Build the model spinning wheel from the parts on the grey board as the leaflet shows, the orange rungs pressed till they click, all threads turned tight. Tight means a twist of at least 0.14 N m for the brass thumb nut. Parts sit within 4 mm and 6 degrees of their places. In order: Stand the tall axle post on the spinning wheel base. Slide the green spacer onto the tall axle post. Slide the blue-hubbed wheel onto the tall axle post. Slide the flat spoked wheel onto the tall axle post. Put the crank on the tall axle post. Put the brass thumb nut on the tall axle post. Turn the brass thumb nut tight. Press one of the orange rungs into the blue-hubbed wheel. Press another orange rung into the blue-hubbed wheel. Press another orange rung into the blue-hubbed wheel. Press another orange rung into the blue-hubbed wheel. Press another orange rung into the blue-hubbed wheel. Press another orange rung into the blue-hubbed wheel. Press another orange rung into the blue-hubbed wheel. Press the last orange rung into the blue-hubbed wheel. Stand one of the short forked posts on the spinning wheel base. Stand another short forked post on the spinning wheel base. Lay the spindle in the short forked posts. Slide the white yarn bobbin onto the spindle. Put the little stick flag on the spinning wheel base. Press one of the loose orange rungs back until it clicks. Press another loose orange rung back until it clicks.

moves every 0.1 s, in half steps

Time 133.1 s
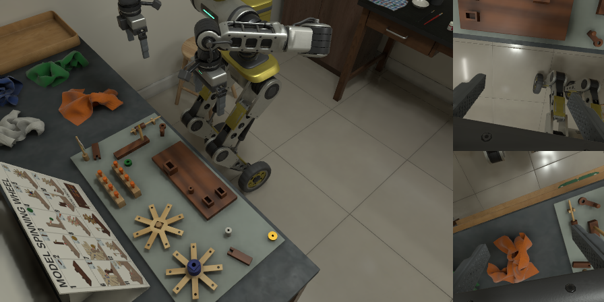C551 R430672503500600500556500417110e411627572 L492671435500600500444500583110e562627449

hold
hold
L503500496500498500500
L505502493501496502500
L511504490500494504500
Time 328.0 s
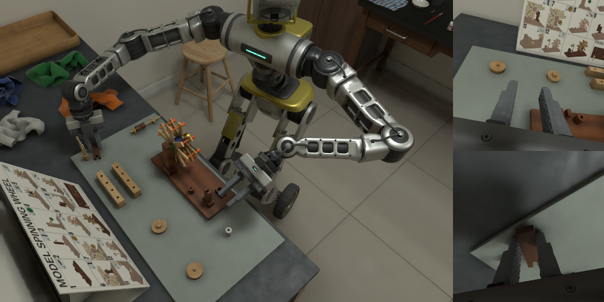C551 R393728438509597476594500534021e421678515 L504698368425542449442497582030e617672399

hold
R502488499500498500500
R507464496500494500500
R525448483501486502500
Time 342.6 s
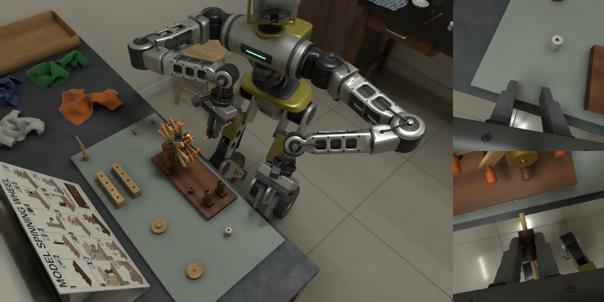C551 R495708434480597484435499576019e440659477 L531719372462576448427510568031e623664402

R535474386
R521472382
R509474379
R499478377
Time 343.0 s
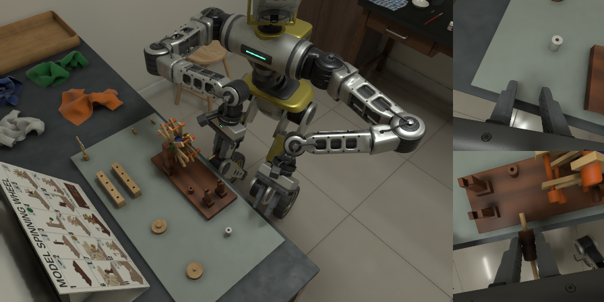C551 R500702409480597484435499576019e454656466 L531718372462576448427510568031e623665402

R490484382
R484492392498498501500
R481508413
R482528442
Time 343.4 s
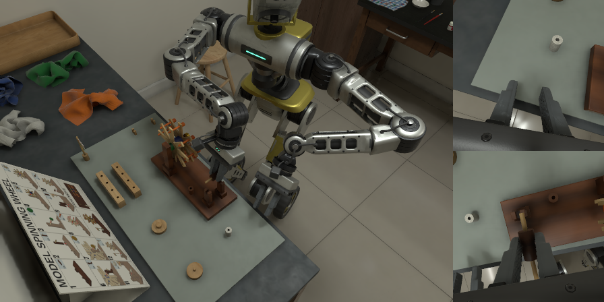C551 R497702389480597484434499575019e469655459 L531718372462576448427510568031e623665402

R487530469
R494516487
R496504497
hold
hold
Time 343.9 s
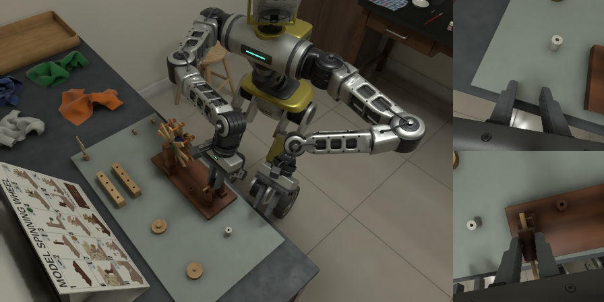C551 R496705386480597483434499575019e472658458 L531718372462576448427510568031e623665402

hold
R500508500
R502514499499500498500
R502518499
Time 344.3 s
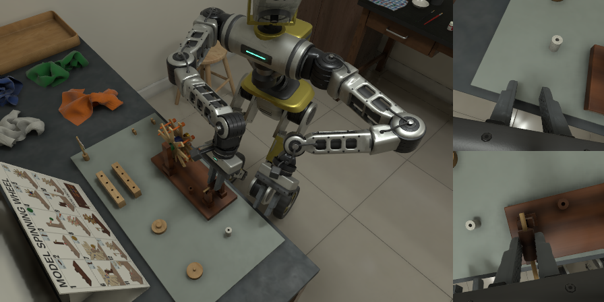C551 R496707386481597483434500575019e472658458 L531718372462576448427510568031e623665402

R500518500
R500518500e496504502
R500516500e498498501
R500514500e498504501
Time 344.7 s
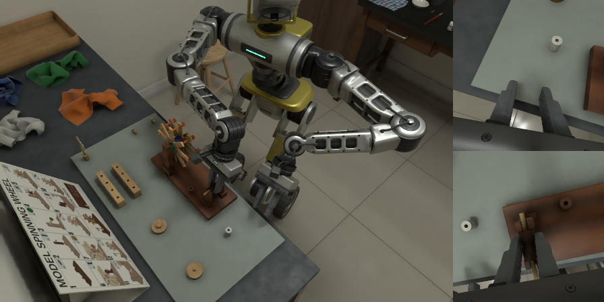C551 R496710386481597483434500575019e471659458 L531718372462576448427510568031e623664402

R500510500e500506500
hold
hold
hold
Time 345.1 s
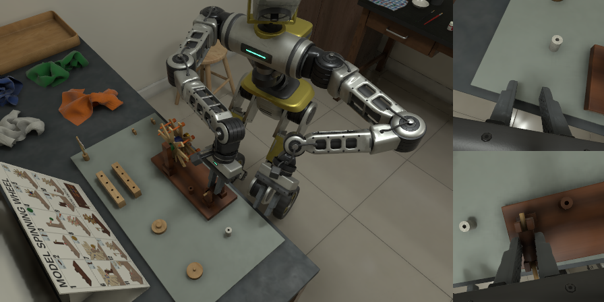C551 R496712386481597483434500575019e471660458 L531718372462576448427510568031e623664402

R500500500500500500510 L500500500500500500507
R500502500500500500509
hold
hold
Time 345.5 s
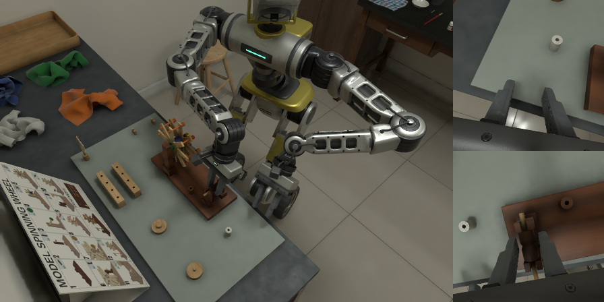C551 R496712386481597483434500575028e471660458 L531718372462576448427510568038e623664402

R501494502
R504470504498500501500
R503446510496504502500 L496498497504500498500
R478430513491514500500 L472488485514502488500
